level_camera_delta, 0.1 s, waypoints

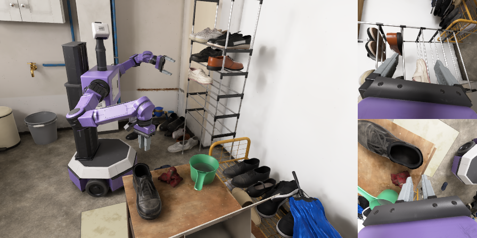R -129 581 886, 0 100 0, -82 0 58, 25. L -32 350 1595, 89 24 -38, -18 96 19, 94. Base. Camera 1277, 3 43 90, 100 -6 0

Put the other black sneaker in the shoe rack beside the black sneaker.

R500530460499541501500 L460530440506552516500 B500500501
